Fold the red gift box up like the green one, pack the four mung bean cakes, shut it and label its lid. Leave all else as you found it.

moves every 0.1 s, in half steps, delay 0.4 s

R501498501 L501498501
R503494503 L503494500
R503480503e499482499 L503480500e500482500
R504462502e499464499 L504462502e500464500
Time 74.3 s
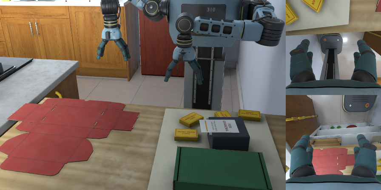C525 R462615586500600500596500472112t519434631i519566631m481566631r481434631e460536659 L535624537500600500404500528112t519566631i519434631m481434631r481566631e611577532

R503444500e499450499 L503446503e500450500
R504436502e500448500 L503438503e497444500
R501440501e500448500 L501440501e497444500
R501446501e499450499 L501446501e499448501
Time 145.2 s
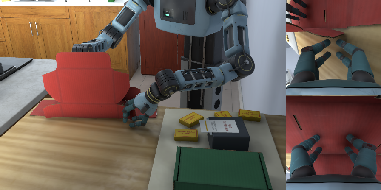C525 R435650536498598480600500491063t519460631i519540631m481540631r481460631e457602621 L483648502440576525577563492013t519514631i519486631m481486631r481515631e583608523

L498500504t500495500i500504500m500505500r500495500
L501502510
L504506521i500504500m500504500
L508506528501500501500t500497499i500505499m500505499r500494498
Ri500503501 L509506538501500504500t499500500i500502500m500501500r500499500
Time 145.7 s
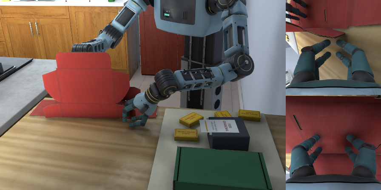C525 R435650536499598480600500491063t519460631i519540632m481540631r481460631e457602621 L482648502440576525577563492013t519514631i519486631m481486631r481515631e583608523

L512504544501500510500
L510504551500498511500
L507502557494494511500
L494500564489490508500m500499500
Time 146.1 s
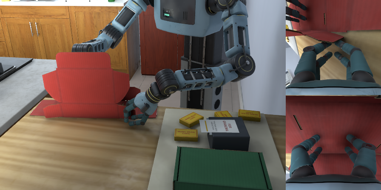C525 R435650536498598480600500491063t519460631i519540631m481540631r481460631e457602621 L483649505440576525577563492004t519509631i519490631m481491631r481510631e585609524

L480498569482484504500
L466498569475478497500i500499501
Ri500504501 L450496564469472494500t501500500
L439496552466470494500
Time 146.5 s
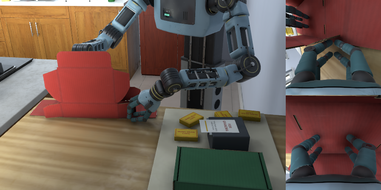C525 R435650536498598480600500491063t519460631i519540631m481540631r481460631e457602621 L485649513435572523573568493003t518510631i519491631m481491631r481509631e591611528

Rt501499501 L431496538466470496500
L430496525470474501500
L430498511477480502500
Ri500504500 L435500499484486501500
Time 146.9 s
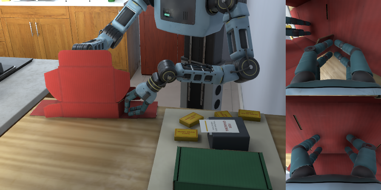C525 R435650536498598480600500491063t519460631i519540631m481540631r481460631e457602621 L480649524434575505574566492002t518510631i519491631m481491631r481509631e591616534

L445500486m500497502
Rt501499500 L459500484m500496502
L478500488497500500500
Lm500497501
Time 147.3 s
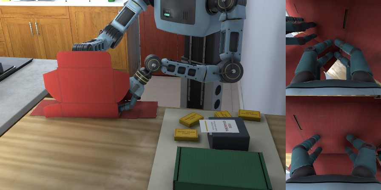C525 R435650536498598480600500491063t519460632i519540631m481540631r481460631e457602621 L468649529435574481576564493003t519510631i519490632m481493630r481509631e579620542

Ri500504501
hold
hold
Rt500498500
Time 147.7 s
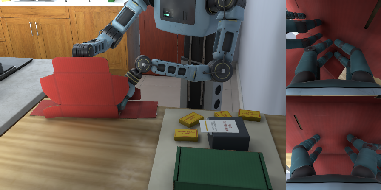C525 R435650536497598480600501491063t519460631i519540631m481540631r481460631e457602621 L460648527436573476576564493003t519510631i519490632m481491631r481509631e571619543

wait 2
Lm500499500
L506502503m500500501
L525500512m500501500
Ri500504502 L545500518504502499500m500501500
L561500514511508500500
L566502503518516499500m500501499
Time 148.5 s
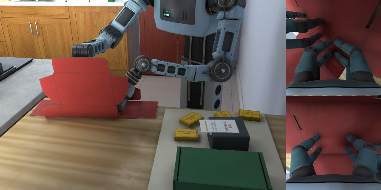C525 R435650536498598480600500491063t518460631i519540631m481540631r481460631e457602621 L460648527436573475576564492003t519510631i519490632m481489631r481509631e571619543

L567502486526522498500
Rt501498500 L570498475530526499500
L579490466531526501500
Ri500505501 L583486459528524501500
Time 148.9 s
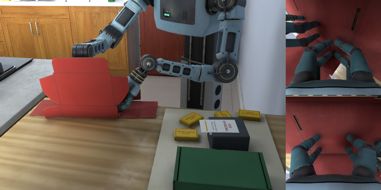C525 R435650536498598480600500491063t518460631i519540631m481540631r481460631e457602621 L467648529436573478576564492003t519510631i519490632m481490632r481509631e577620543

Rt501498501 L571484441526522498500
L549484418524520496500
L517488393523520495500
L493492377523520495500
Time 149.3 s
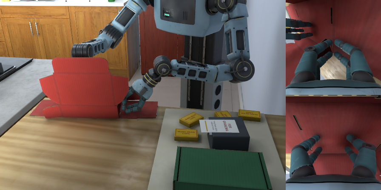C525 R435650536499598480600499491063t518460631i519540631m481540631r481460631e457602621 L480648526434576500575565492003t519510631i519490632m481491631r481509631e591616535

L480494372521518496500
L480494389518516496500
Ri500506500 L486494433
hold
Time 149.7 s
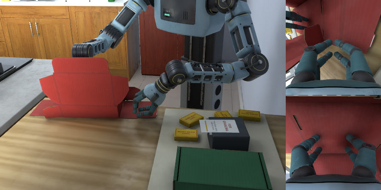C525 R436650536498598480600500491063t519460631i519539631m481540631r481460631e457602621 L490646516437575517575565493003t519510631i519490632m481491631r481509631e597609526

hold
hold
L466502494500500500500
L431502486
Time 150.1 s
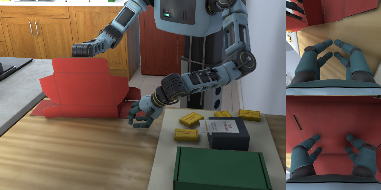C525 R435650536498598480600500491063t519460631i519540631m481540631r481460631e457602621 L487645495441573534576565493003t519510631i519490632m481491631r481509631e582603519

Ri500506501 L404500487
Rt500498500 L400498491
L418500504499500499500
Ri500506501 L443500519
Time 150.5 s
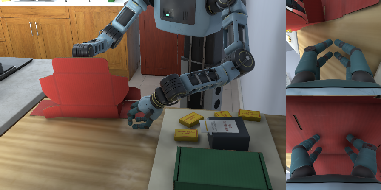C525 R436650536498598480600501491064t519460631i519540631m481540631r481460631e457602621 L486645493441573535576564492003t519510631i519490632m481491631r481509631e580603518

L471500533
L491500542
L500500547
L503500550
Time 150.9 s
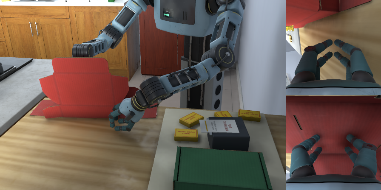C525 R435650536498598480600500491064t519460631i519540631m481540631r481460631e457602621 L471645491442573536576565493003t519510631i519490632m481491631r481509631e561597518

L505500551
L505500551
L503500550
Rt501498500 L502502542
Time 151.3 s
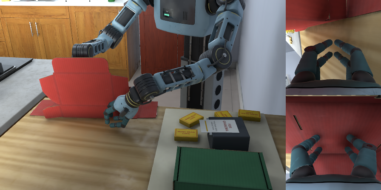C525 R435650536498598480600500491064t518460631i519540631m481540631r481460631e457602621 L466645497442573535576564492003t519510631i519490632m481491631r481509631e562600520

L501500530i500500499
L501500513
Ri500507502 L504500493
L513500482
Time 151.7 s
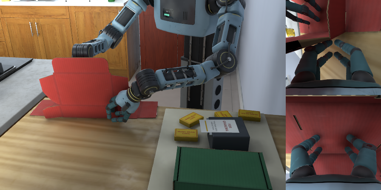C525 R435650536498598480600500491064t518460631i519540631m481540631r481460631e457602621 L467644505442573535576564492003t519510631i519490632m481491631r481509631e567604522

L537500478
L564500480
L588502485
L595502492
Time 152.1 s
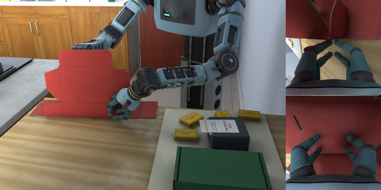C525 R435650536498598480600500491064t519460631i519540631m481540631r481460631e457602621 L468645509442573535576564492003t519510631i519490631m481491631r481509631e569605523

Rt500498501 L589502518497496500500
Ri500507500 L578502547492492500500
L563502583483486500500
L553504610479484501500
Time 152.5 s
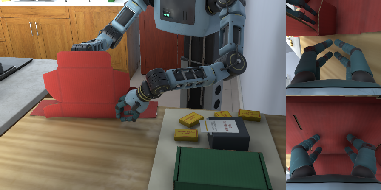C525 R435650536499598480600499491064t519460631i519540632m481540631r481460631e457602621 L478645505442573535576564492003t519510631i519490631m481491631r481509631e578606522

L545504625477482502500
L542502631477482502500
L532502632477482502500e552524569
L521502635477480502500
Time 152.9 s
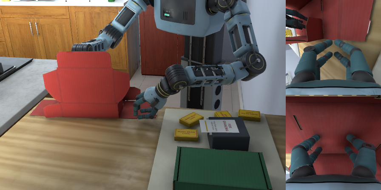C525 R435650536498598480600500491064t519460631i519540632m481540631r481460631e457602621 L493645512440575528577564492003t519510631i519490631m481491631r481509631e596608524

L510502635477480502500
Rt500498500 L503500633474478502500
L501500632474478502500
L496500626474480502500
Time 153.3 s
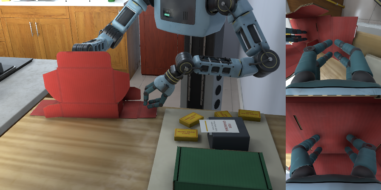C525 R435650537498598480600500491064t519460631i519540631m481540631r481460631e457602621 L500646531438577511577563492003t519510631i519490631m481491631r481509631e611610534

L475500598480484502500
L452502565487490501500
Ri500507500 L431504532
L423506507497498500500
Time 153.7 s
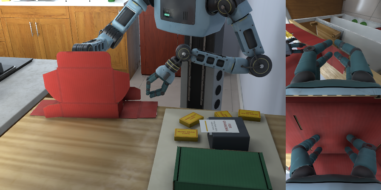C525 R435650537498598480600500491064t519460631i519540631m481540631r481460631e457602621 L502647558436576490577563492003t519510631i519490631m481491631r481509631e611618553

L441504479
L466502458
L487500460
hold
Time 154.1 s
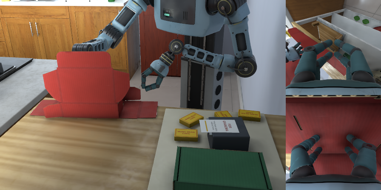C525 R435650537498598480600500490064t519460631i519540631m481540631r481460631e457602621 L497647571437574478577563493003t519510631i519490631m481491631r481509631e603623568

hold
Ri500507501
Rt500498501
hold
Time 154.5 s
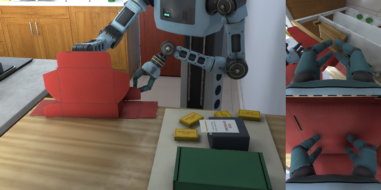C525 R435650537498598480600500490064t519460631i519540631m481540631r481460631e457602621 L488647567437574477577563493003t519510631i519490631m481491631r481509631e595625567

hold
L500502500
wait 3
L500504492
L500506483
L502508473500500503500
Ri500506501 L504508466
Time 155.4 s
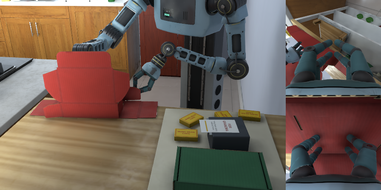C525 R435650537498598480600500490064t518460631i519540631m481540631r481460631e457602621 L488647566437574477577563492003t519510631i519490631m481491631r481509631e596625567

L504506458501500507500
L503504451501500510500
L498504446503502511500
L491502442505504509500
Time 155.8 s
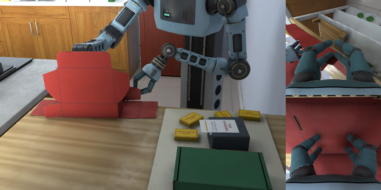C525 R435650537498598480600500490064t518460631i519540631m481540631r481460631e457602621 L488648563436574477577564492003t519510631i519490631m481491631r481509631e597625565

Rt500498500 L476500440508504503500
L462498440511502497500
L446496446511496492500
L436496456513488488500m500499501
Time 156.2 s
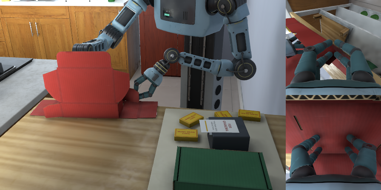C525 R435650537498598480600500490064t518460631i519540631m481540631r481460631e457602621 L489649554432570479573568493003t519510631i519490631m481490631r481509631e600623560

L430498470513484490500
L428498486511486495500
Rt501498500i500507502 L431498500510498499500i500498502
L438500510507510499500i500497502
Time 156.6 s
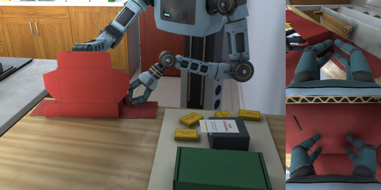C525 R435650537498598480600500490064t518460631i519540631m481540631r481460631e457602621 L483649545433572483573568496003t519510631i519490631m481491631r481509631e595623553

L449500519503524500500i500497502
Ri500507501 L460500522501532501500
Rt500498500 L476500518501528501500
L487500510500516500500i500498501
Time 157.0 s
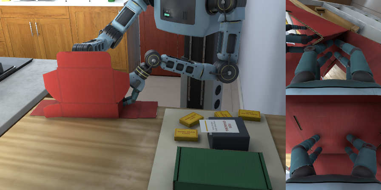C525 R435650537498598480600500490064t519460631i519540631m481540631r481460631e457602621 L469649542437576485576564506002t519510631i519492630m481490632r481509631e580624553

hold
L497500503500502500500
Ri500507500
Li500499500
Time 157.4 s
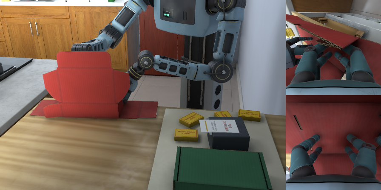C525 R435650537499598480600499491064t519460631i519540632m481540631r481460631e457602621 L463649545435576496576564494003t519510631i519490631m481490632r481509631e573622549

Rt500498501i500506500
Li500499499
hold
L503500497500498500500
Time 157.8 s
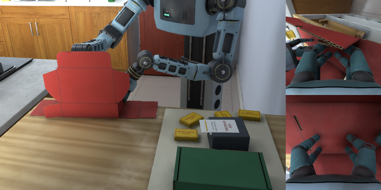C525 R435650537499598480600499491064t519460631i519540632m481540631r481460631e457602621 L462649545435576497576564493004t519510631i519490632m481490632r481509631e573622549

Ri500506500 L514500489500484500500
L530498479500468500500i500501500
L546496478499464499500
L556494480497470500500
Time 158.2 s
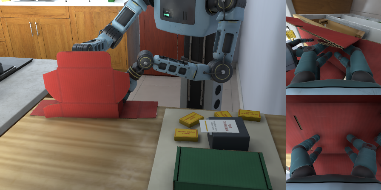C525 R435650537498598480600500490064t519460631i519540631m481540631r481460631e457602621 L462649545435576497576564493004t519510631i519489631m481490632r481509631e573622549

L561494489493486498500i500501500
L565494499490500498500
L563492520487514501500
L557490542486520505500
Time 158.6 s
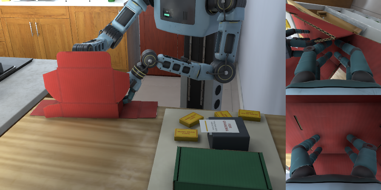C525 R435650537498598480600500490064t519460631i519540631m481540631r481460631e457602621 L468648542437576486576564506004t519510631i519490631m481490632r481509631e576623552

L542492576483512502500
L525496604483502500500
Ri500506501 L499496615483494497500
Rt500499500 L478496604486492497500
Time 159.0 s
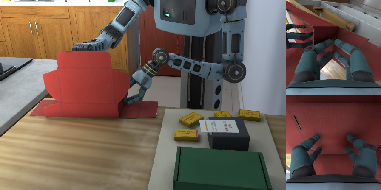C525 R435650537498598480600500490064t519460631i519540631m481540631r481460631e457602621 L478647542437575482576565503003t519510631i519490631m481490632r481509631e587624552

L450496572490494498500
L433498537
L442498500
L467500474
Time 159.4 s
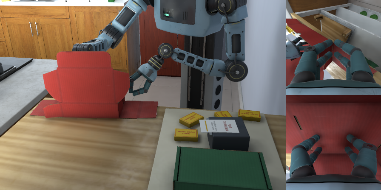C525 R435650537497598480600501490064t519460631i519540631m481540631r481460631e457602621 L484646558435573477576565493003t519510631i519490631m481490632r481509631e592625560

L488500464
L496500470
Ri500505502 L500500483
L504500496m500501499
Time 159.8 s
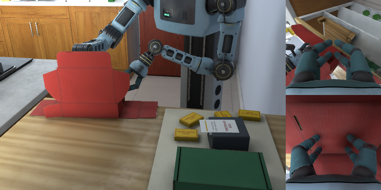C525 R435650537498598480600500490064t519460631i519541631m481540631r481460631e457602621 L474645566437572472576564492003t519510631i519490631m481490632r481509631e581626567

L515500507
Ri500505501 L531502515
L558502511
L576500502
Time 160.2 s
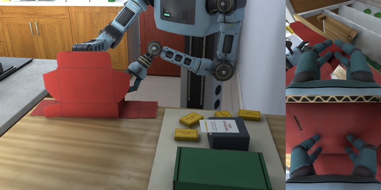C525 R435650537498598480600500490064t519460631i519540631m481540631r481460631e457602621 L473645561436572472576564492003t519510631i519490631m481490632r481509631e580626565

L561500497
hold
Rt500499501
L499500499
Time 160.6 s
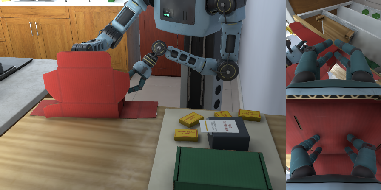C525 R435650537499598480600499490064t519460631i519540632m481540631r481460631e457602621 L480645563436572472576564492003t519510631i519490631m481491631r481509631e585626565

hold
L503500497501496501500t500506500i500494500m500493500r500506500
L513498490506480506500t500518500i500482500m500481500r500518500
Ri500505500 L527494482513460510500t500524501i500471500m500470501r500529500
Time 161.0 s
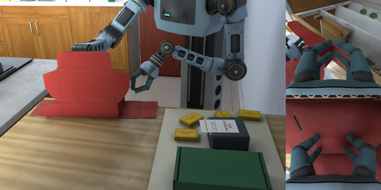C525 R435650537498598480600500490064t519460631i519540631m481540631r481460631e457602621 L486645563436572472576564492003t519510631i519490631m481491631r481509631e593625564

L536492477517446515500t500532501i500463500m500463500r500537500
Rt500499500 L540490475518440516500t500528500e524494551
L542490474518438516500i500482499r500518499
L539490474518438516500
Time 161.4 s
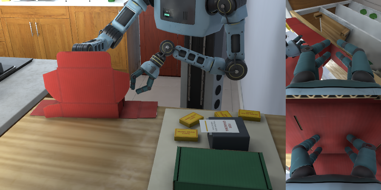C525 R435650537498598480600500490064t519460631i519540631m481540631r481460631e457602621 L487645562437571471576565496014t519516631i519485631m481485631r481514631e594625565

L539490474517438517500
L539490474515438516500
L540490473517438515500m500499500r500501500
L540490473518438516500
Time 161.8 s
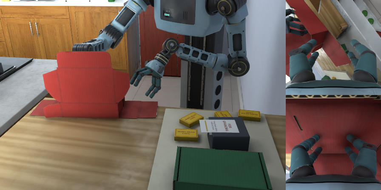C525 R435650537498598480600500490064t519460631i519540631m481540631r481460631e457602621 L495643557444570456563571532085t519551632i519450631m481450631r481549632e599624574

L540488473518440516500
L539490474518440516500
L532502478517438515500e481490541
L522512485517442515500
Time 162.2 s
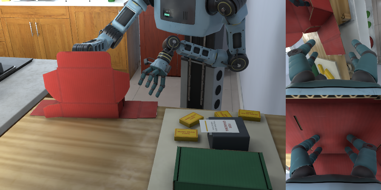C525 R435650537498598480600500490064t519460631i519540631m481540631r481460631e457602621 L502641552456570444538571559088t519552632i519448631m481449631r481551631e600622584

L510512490510460510500
hold
L501502499501494501500
L500502500
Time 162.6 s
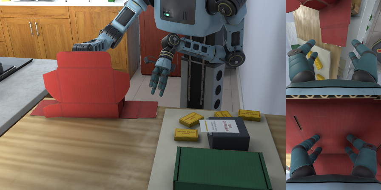C525 R435650537498598480600500490064t518460631i519540631m481540631r481460631e457602621 L509640548471573438505565575088t519552632i519448631m481448631r481552631e598620593

Ri500504502
hold
Le501516460
L497500500e502528421
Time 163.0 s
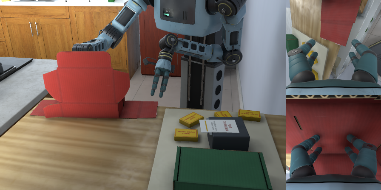C525 R435650537498598480600500490064t518460631i519540631m481540631r481460631e458602621 L510641547476574437492563577088t519552632i519448631m481448631r481552631e596619596

Le500530392
Le494524387
Ri500504501 L500516494e498514408
Rt500500501 L500536492e506506442
L499550487
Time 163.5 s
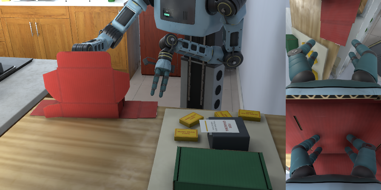C525 R435650537498598479600499490064t518460631i519540632m481540631r481460631e457602621 L510641547476574437492563577088t519552632i519448631m481448631r481552631e596621590

Ri500505500 L497554486
L496542479
L495524469
L495508460
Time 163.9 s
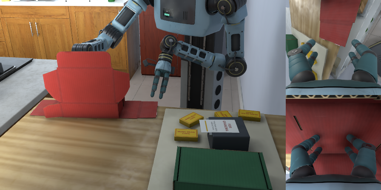C525 R435650537499598480600499490064t518460631i519540632m481540631r481460631e457602621 L510642546476574437492563577088t519552632i519448631m481448631r481552631e596624574

Rt501500500 L495500457
L497494465
L498484477
Ri500504501 L497476489
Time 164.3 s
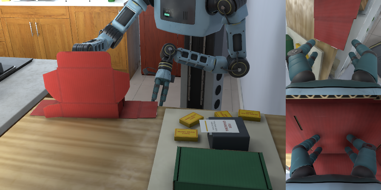C525 R435650537498598480600500490064t518460632i519540631m481540631r481460631e457602621 L510651543476574437492563577088t519552632i519448631m481448631r481552631e597624571

L497468494t499499500
L493456501
L487444507t499498500
L479432509e450506500
